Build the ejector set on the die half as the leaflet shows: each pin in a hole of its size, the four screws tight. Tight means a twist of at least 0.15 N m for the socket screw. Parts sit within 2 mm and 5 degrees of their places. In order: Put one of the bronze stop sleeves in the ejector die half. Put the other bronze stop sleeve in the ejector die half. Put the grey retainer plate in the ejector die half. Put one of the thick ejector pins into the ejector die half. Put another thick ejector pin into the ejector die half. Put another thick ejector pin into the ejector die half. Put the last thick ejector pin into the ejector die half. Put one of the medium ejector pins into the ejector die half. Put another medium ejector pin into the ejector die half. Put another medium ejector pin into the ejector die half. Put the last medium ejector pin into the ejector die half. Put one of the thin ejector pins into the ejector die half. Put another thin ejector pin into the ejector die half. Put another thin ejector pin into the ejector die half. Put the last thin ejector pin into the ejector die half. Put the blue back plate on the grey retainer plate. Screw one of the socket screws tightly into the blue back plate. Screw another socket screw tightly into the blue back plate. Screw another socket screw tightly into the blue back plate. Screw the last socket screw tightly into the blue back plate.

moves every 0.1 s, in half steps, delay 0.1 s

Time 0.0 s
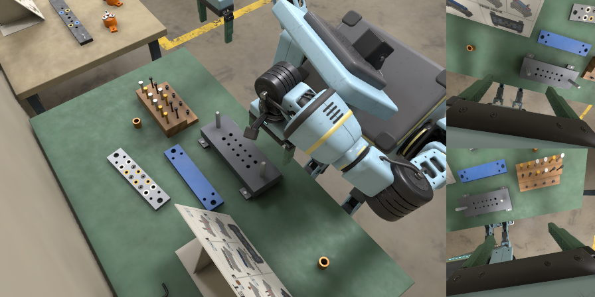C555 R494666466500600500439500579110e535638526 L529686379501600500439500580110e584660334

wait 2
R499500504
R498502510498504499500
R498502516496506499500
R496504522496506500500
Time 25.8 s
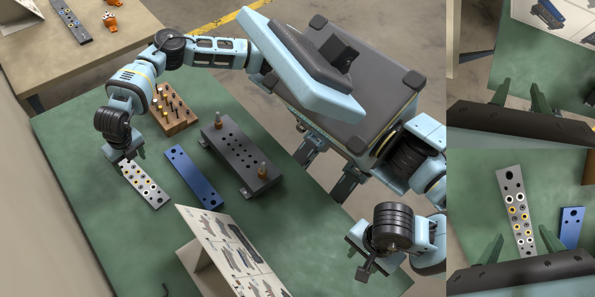C555 R427738397500600500571500570074e457686468 L580717317500600500435500576042e651689303

hold
hold
hold
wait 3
R500522500
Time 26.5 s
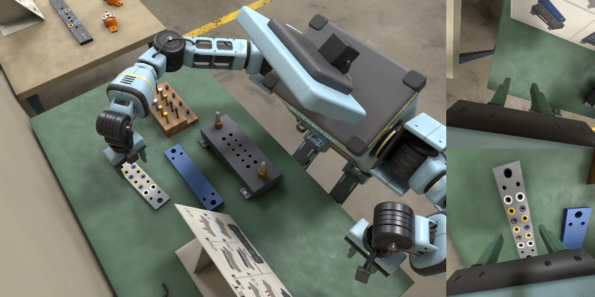C555 R427741397500600500571500570074e457687469 L580717317500600500435500576042e651689303

R501544498
R501556498
R500554500
R501546503e496514498
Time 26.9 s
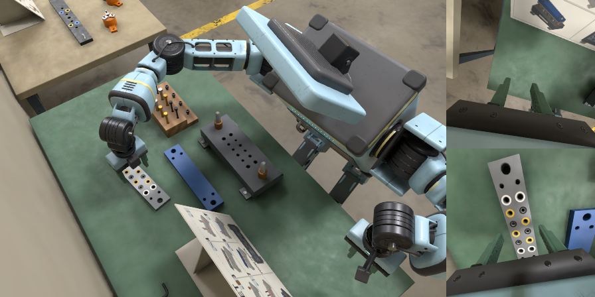C555 R427749397500600500572500570074e456691468 L580717317500600500435500576042e651689303

R500534500e499508497
R501518498
hold
hold
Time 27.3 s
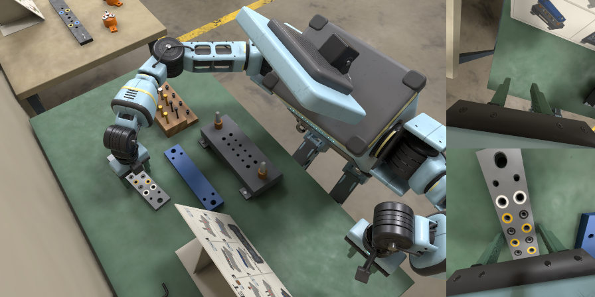C555 R427757397500600500571500570074e456693468 L580717317500600500435500576042e651689303

R500500500500500500460
R500500500500500500460
R500500500500500500460
R500500500500500500460
R500498500500500500490
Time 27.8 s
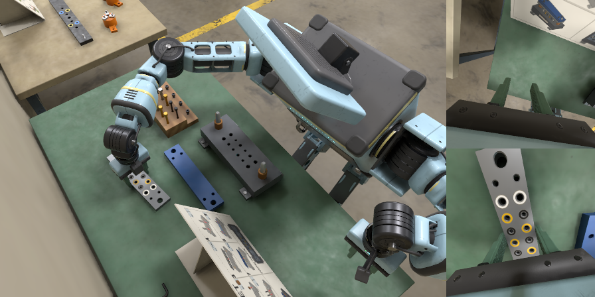C555 R427757397500600500572500570058e456693468 L580717317500600500435500576042e651689303

R500486500500500500490
R500468500500500500490
R500438500500500500500
R501412498
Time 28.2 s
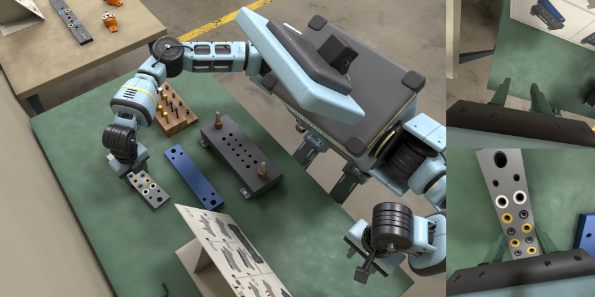C555 R427754398500600501572499570058e456693468 L580717317501600500435500576042e651689303

R502386496
R501382498
R501384498
R500398500e513456491
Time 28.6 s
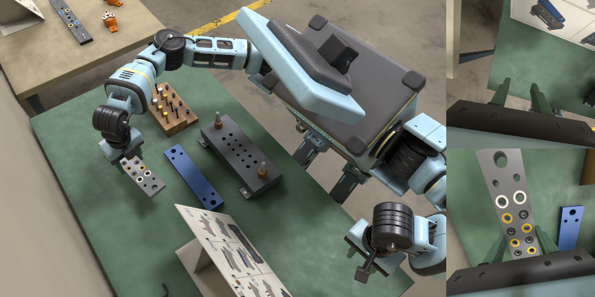C555 R427733397500600501571500570058e457685468 L580717317501600500435500576042e651689303

R501416498e512462488
R503440499e509474491
R502466501e505484494
Re503494499
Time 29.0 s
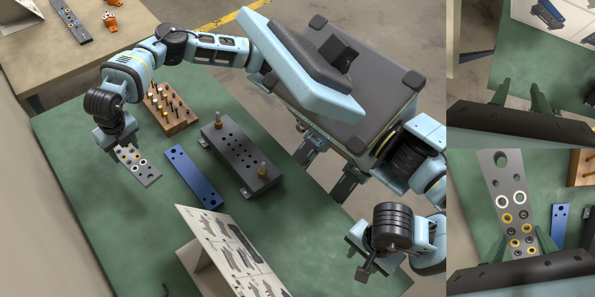C555 R427719397500600500571500570058e459678466 L580717317500600500435500576042e651689303

hold
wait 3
R504488500
hold
R504486500
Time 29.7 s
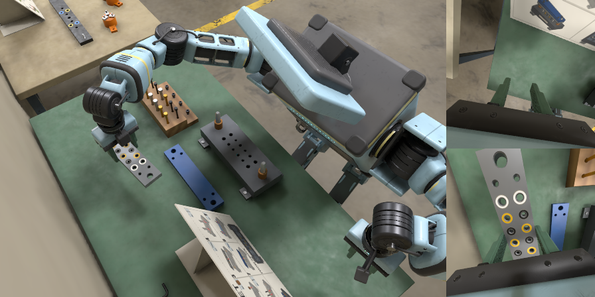C555 R427718397500600500571500570058e459678466 L580717317501600500435500576042e651689303

hold
hold
R502490501
B497498500
B489493500
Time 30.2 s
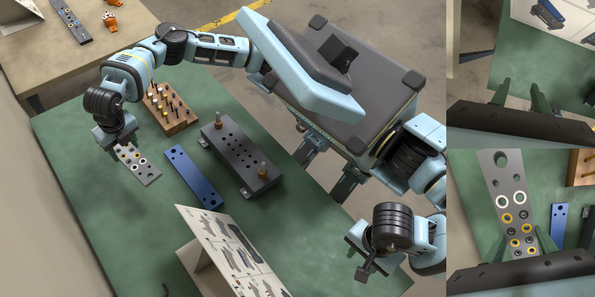C555 R427718397500600500571500570058e459677466 L580717317501600500435500576042e651689303

B478485500
B467478500
B459473500
B454469500
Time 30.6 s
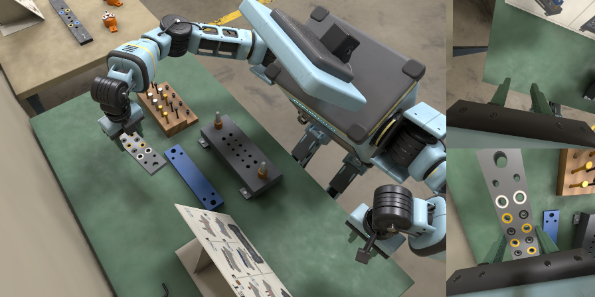C555 R430718410500600501571500570058e462677476 L583718329501600501435500576042e653689313

B453469500
B457471500
B463475500
B471480500
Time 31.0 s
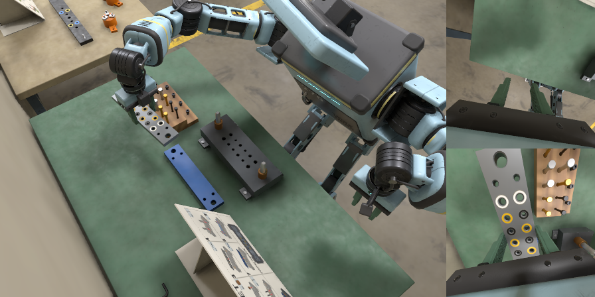C555 R437718434500600500572500570058e468677499 L590717353500600500435500576042e660689337

B481487500
hold
hold
hold
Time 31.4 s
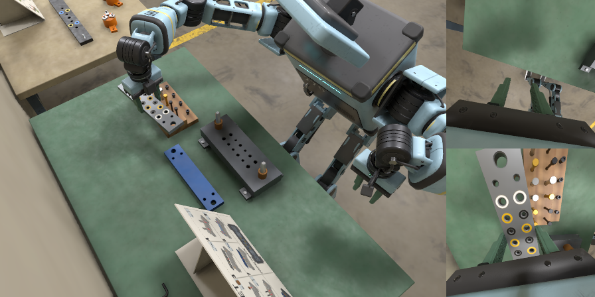C555 R439718442500600500572500570058e471677510 L592717362500600500435500576042e662689347

hold
hold
hold
hold
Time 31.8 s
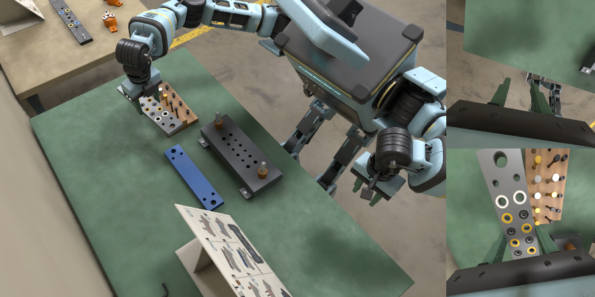C555 R439718441500600500572500570058e471677509 L591717361501600500435500576042e662689347

hold
R523490493500502500500
R546492487
R573492477500504500500
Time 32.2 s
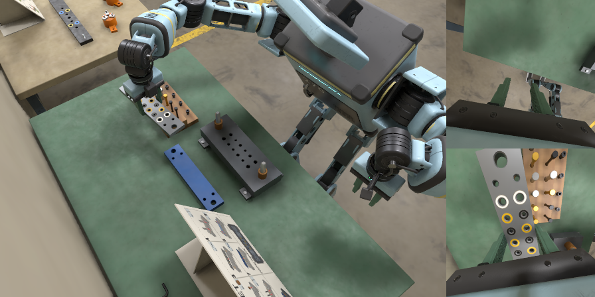C555 R442719440500600500572500569058e471677510 L591717361501600500435500576042e662689347

R592492470500506500500
R600494466500504500500
R602494467500504500500
R602496467500504500500e508486477
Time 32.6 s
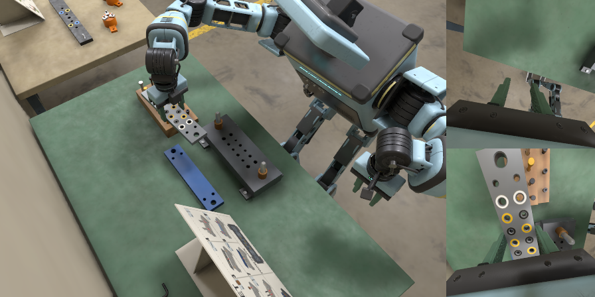C555 R461719433500600501575500566058e471676509 L591717361501600500435500576042e662689347

R600494468498506499500e511482472
R602494467499506497500e513482468
R602494467500506500500e516482457
R600496466500504500500e520480454
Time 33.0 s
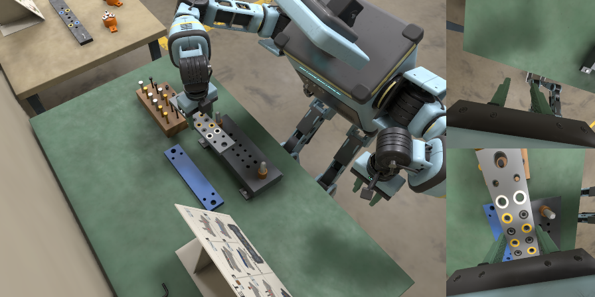C555 R483721426500600500579500562058e473674503 L591717361501600500435500576042e662689347

R598496467500504500500e521484450
R594494469500504500500e524484449
R582494472500504500500e524484454
R558500481e517490468
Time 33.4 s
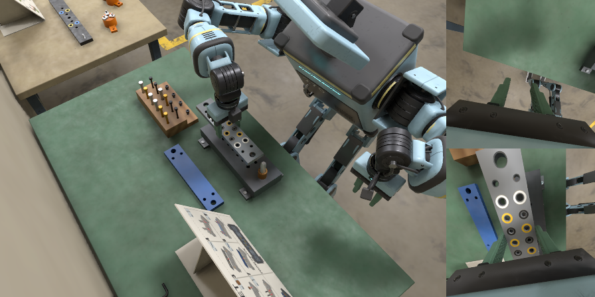C555 R504722418499600500581500559058e478670492 L592717360501600500435500576042e662689347

R531502490e510494483
R510500498e503500493
R502492501500502500500e500500500
Re502496501
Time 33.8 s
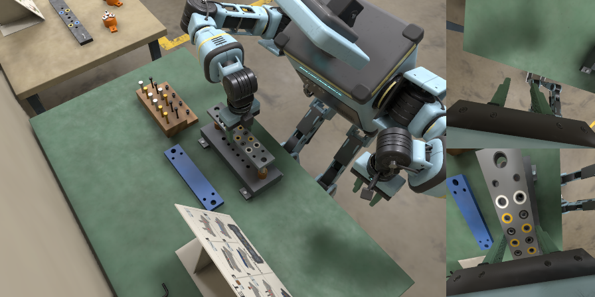C555 R510724416500600500581500558058e480670487 L591717360501600500435500576042e662689347

hold
hold
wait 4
R498490499
hold
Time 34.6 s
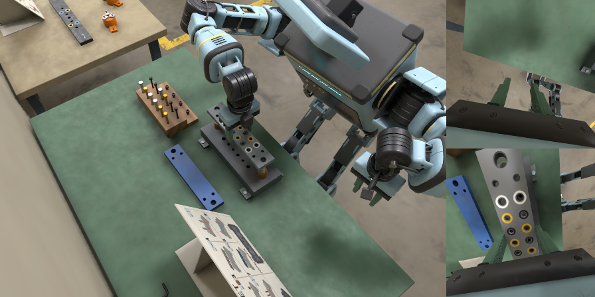C555 R510724416500600500582500558058e480670487 L592717360500600500435500576042e662689347

hold
hold
R505494503
R507498503
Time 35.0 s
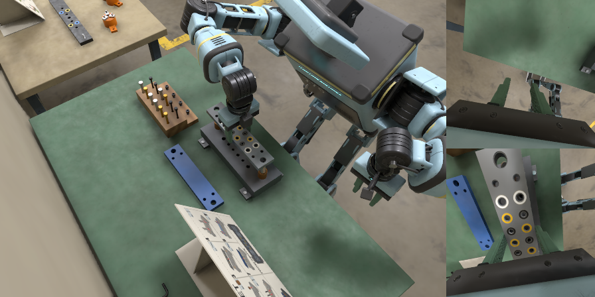C555 R509724416500600500582500557058e480670487 L592717360500600500435500576042e662689347

R505504503
R502508501
R500516500
R502522501
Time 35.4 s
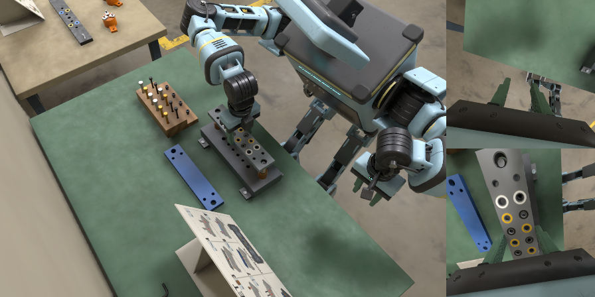C555 R510727416499600500582500558058e480671487 L592717360500600500435500576042e662689347

R501526503e496510500
R502522501498500499500e496510500
R502516501e498506499
R501508503e498506499
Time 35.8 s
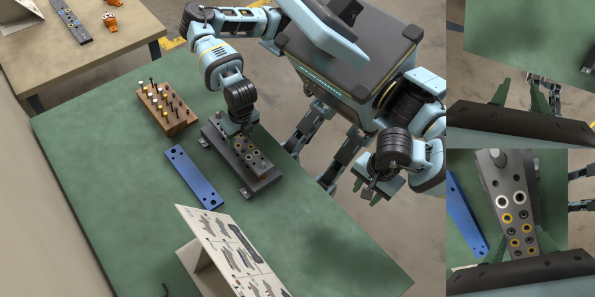C555 R510734416500600500582500558058e479674486 L592717360500600500435500576042e662689347

R502500501e501500498
Re503494499
hold
hold
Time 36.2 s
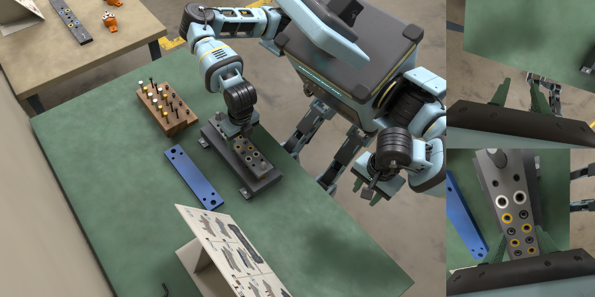C555 R510736416500600500582501558058e478675486 L592717361500600500435500576042e662689347

R502502501500500500517
hold
hold
hold
R499490502
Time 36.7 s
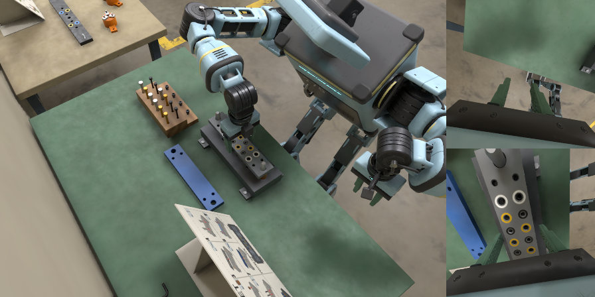C555 R510736416499600499582501558075e478675486 L592717361500600500435500576042e662689347

R499468502
R488446506500500500460
R469436519500500500460
R444448533500500500460
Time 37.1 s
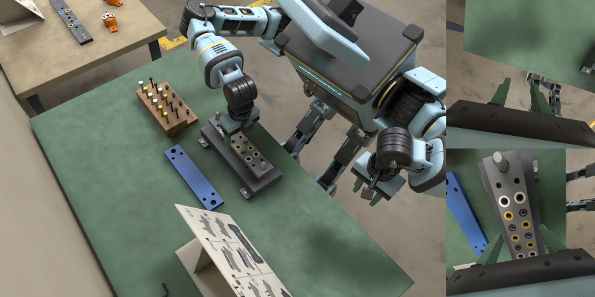C555 R509730417500600500582501558075e479673488 L592717361500600500435500576042e662689347

R421474549e480494566
R411494557
R409500556
R407502556502500501461
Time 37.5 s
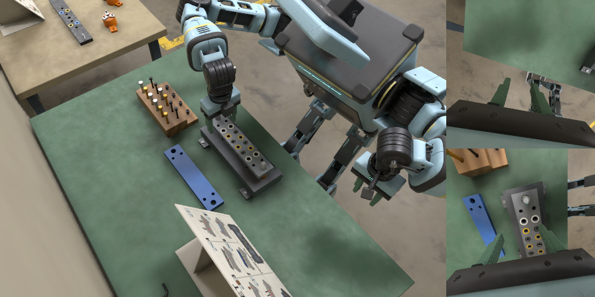C555 R494722427500600499582501558065e475671501 L592717361500600500435500576042e662689347

R407500556
R408500558e491512562
R408500558
R407500556
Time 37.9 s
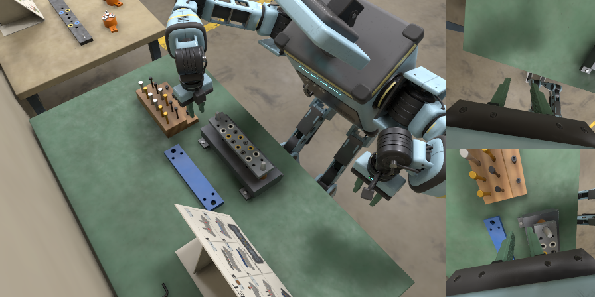C555 R474723439500600500582500558026e471676516 L592717361500600500435500576042e662689347

R407500556
R409500556
R410500555e502506534
R421504549
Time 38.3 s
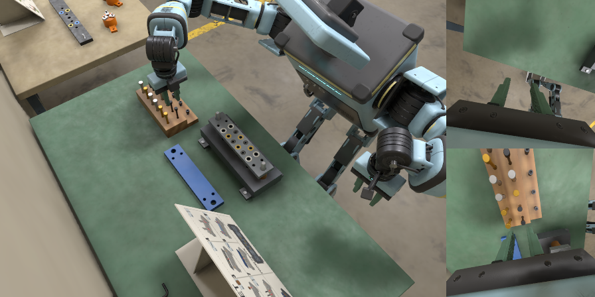C555 R453723452500600500582500558026e470680526 L592717361500600500435500576042e662689347

R438512537
R459528525
R479538512500500500500
R491530505
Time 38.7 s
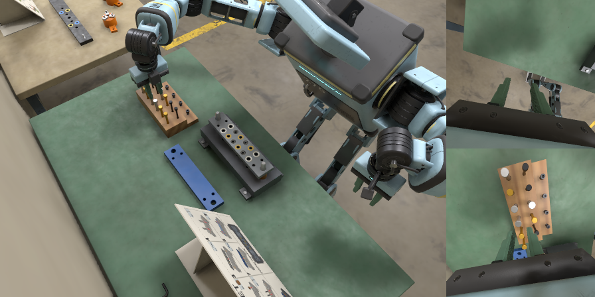C555 R440726460500600500582500558026e470682530 L592717361500600500435500576042e662689347

R499514502
hold
hold
hold
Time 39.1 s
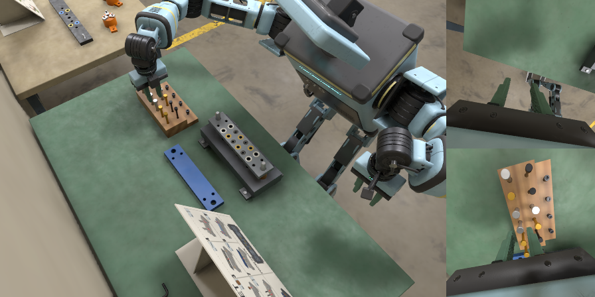C555 R438730461500600500582500558026e470684531 L592717361500600500435500576042e662689347

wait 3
R498508499
R498518499
R498522499
R498518499
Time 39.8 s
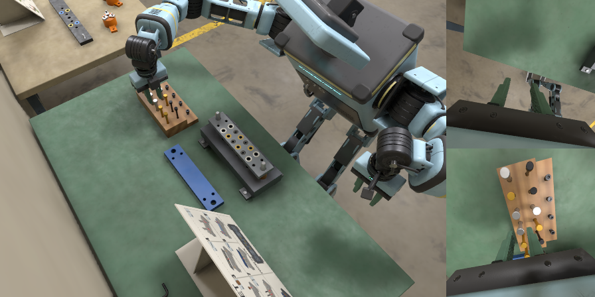C555 R438732461500600500582500558026e469685531 L592717361500600500435500576042e662689347

R500510500
hold
hold
R500500500500500500474
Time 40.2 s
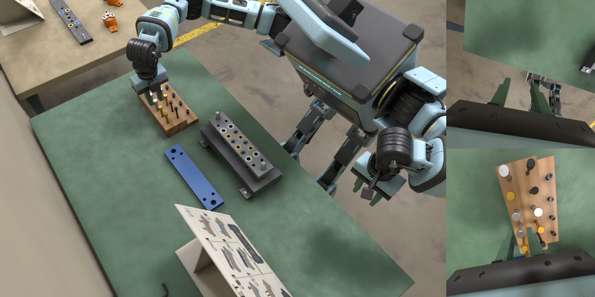C555 R438734461500600500582500558026e469686531 L592717361500600500435500576042e662689347

hold
hold
hold
R500496500
R500478500
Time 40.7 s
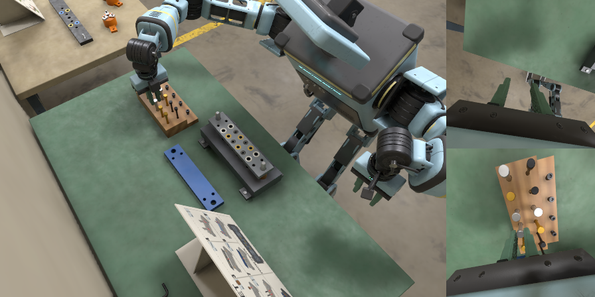C555 R438734461500600500582500558015e469686531 L592717361500600500435500576042e662689347

R499452497
R499422497
R500400500e510456485
R506390496
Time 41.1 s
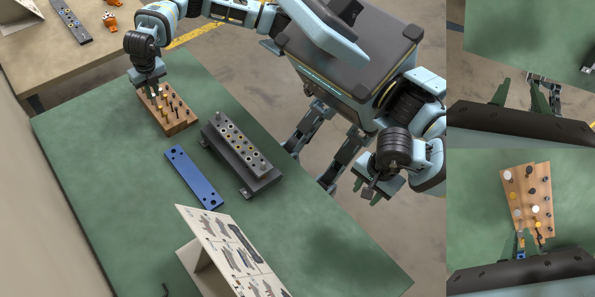C555 R438725461500600500582500558014e470682530 L592717361500600500435500576042e662689347

R517398488
R546428469
R574464451
R587486442e507480472
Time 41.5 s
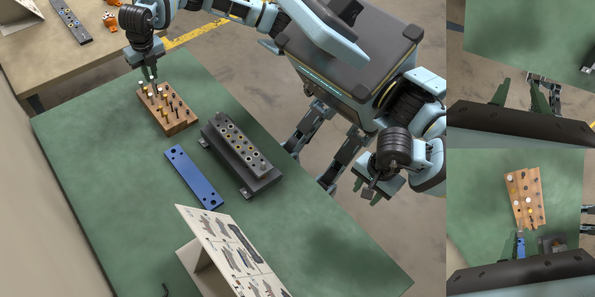C555 R443704458500600500582500558014e472673525 L592717361500600500435500576042e662689347

R594496438e508478469
R594500438
R594500438
R591500439
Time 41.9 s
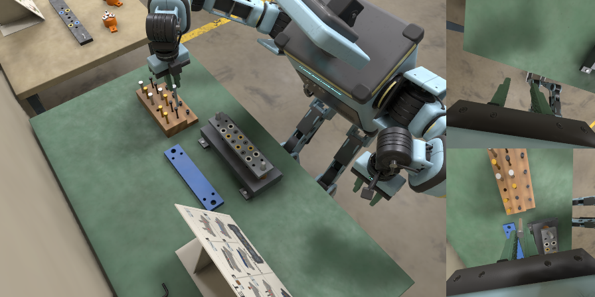C555 R463702444500600500582500558014e474669518 L592717361500600500435500576042e662689347

R591500439
R594500438e520476443
R594500438
R593500440
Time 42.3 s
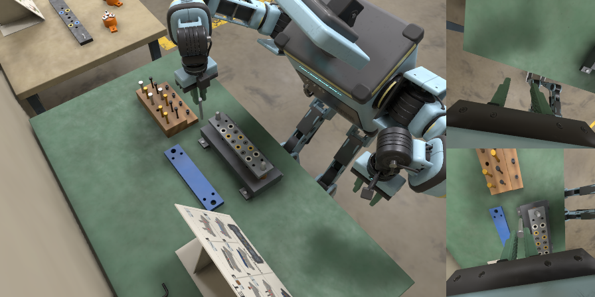C555 R483702431500600500582500558014e477665505 L592717361501600500435500576042e662689347

R593500440
R591500439
R591500439e542482429
R584500445e545480437
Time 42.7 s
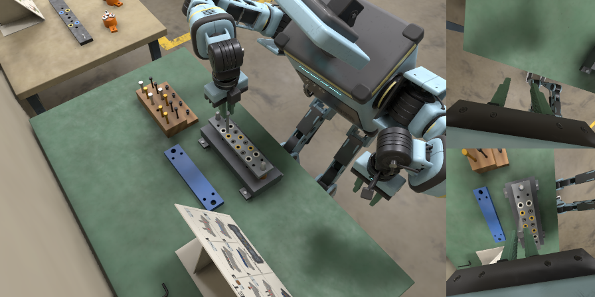C555 R504702417500600500582500558014e483661490 L592717361501600500435500576042e662689347

R574502451
R555514464
R539526474
R519534487
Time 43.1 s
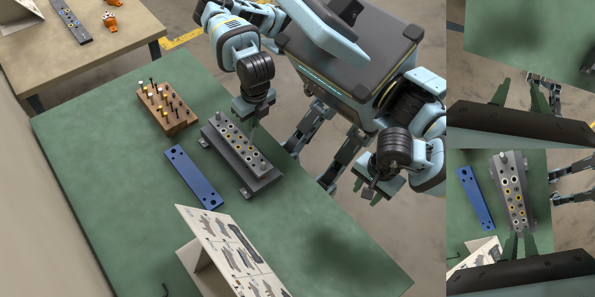C555 R520703407500600500582500558014e492659478 L592717361500600500435500576042e662689347

R507536494500500500500
R503522499
R500508500
hold
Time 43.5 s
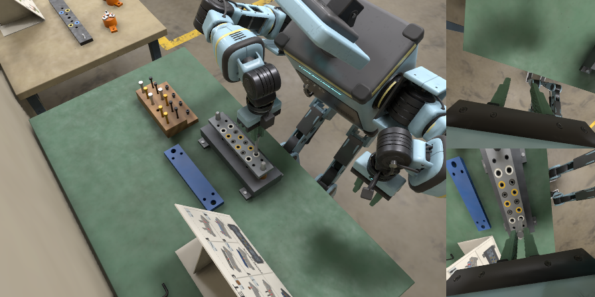C555 R523710404500600500582500558014e492661475 L592717361500600500435500576042e662689347

hold
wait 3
R502502501
R504506502
R501512503
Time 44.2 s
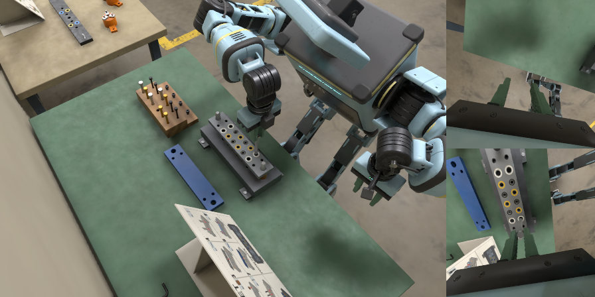C555 R523711405500600500582500558014e492661475 L592717361500600500435500576042e662689347

R499520502
R500534500
R500546500
R500550500
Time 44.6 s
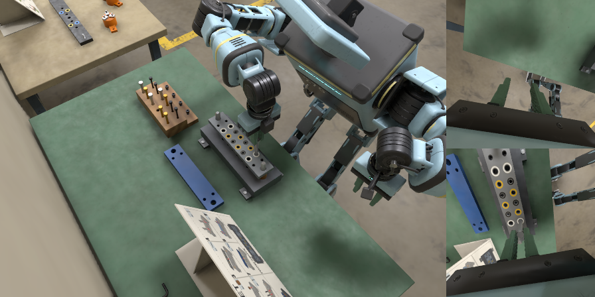C555 R523717405500600500582500558014e491664475 L592717361500600500435500576042e662689347

R502552501
R500552500
R500548500e495514496
R500538500
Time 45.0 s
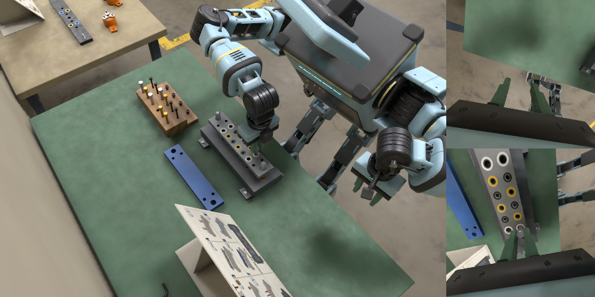C555 R523728405500600500582500558014e488669474 L592717361500600500435500576042e662689347

R502526501
R499514502
hold
R500500500
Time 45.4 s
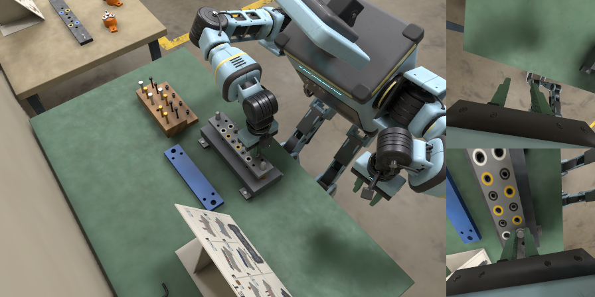C555 R523733405500600500582500558014e488670473 L592717361500600500435500576042e662689347

hold
hold
R500500500500500500510
R500500500500500500505
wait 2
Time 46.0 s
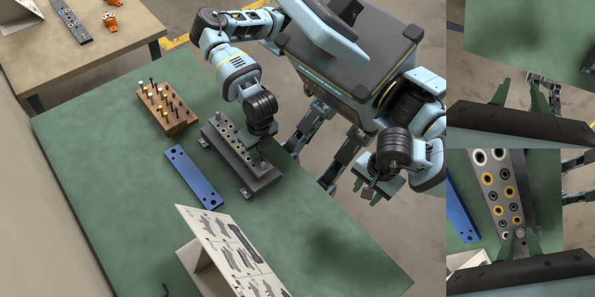C555 R523733405500600500582500558020e488671473 L592717361500600500435500576042e662689347

R500488500
R499466502
R484452515500500500507
R456454537
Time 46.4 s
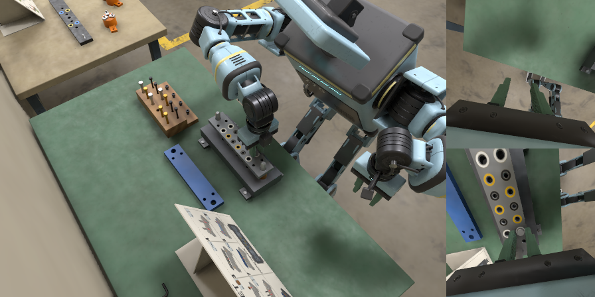C555 R523730405500600500582500558019e488669474 L592717361500600500435500576042e662689347

R433468557
R420484566
R418498570e460506585
R416502571e465506587
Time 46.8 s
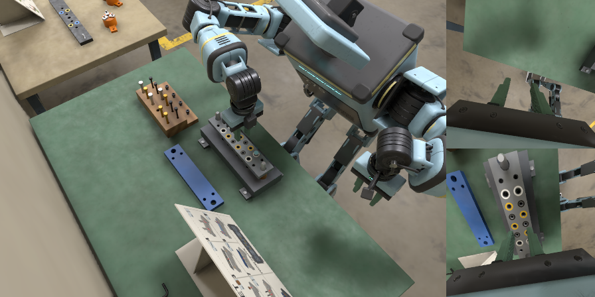C555 R510722416500600500582500558026e481668487 L592717361500600500435500576042e662689347

R416500571
R416500571
R417502571
R416500571
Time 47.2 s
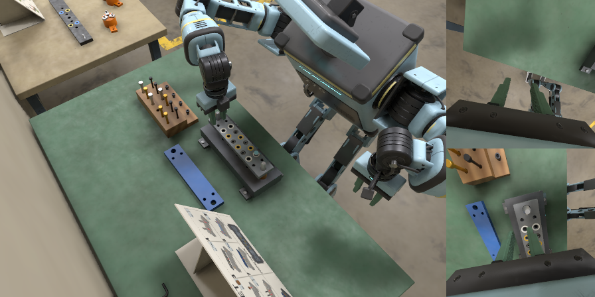C555 R491722432500600500582500558026e474671507 L592717361500600500435500576042e662689347

R415500572e492514578
R415500572
R416498571
R416502569
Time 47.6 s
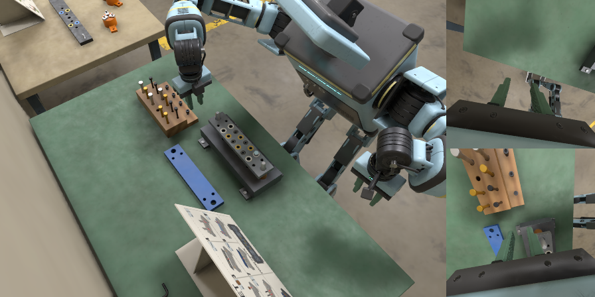C555 R472722448500600500582500558026e471675525 L592717361500600500435500576042e662689347

R414500570
R416500571e506514552
R423502565
R438506552
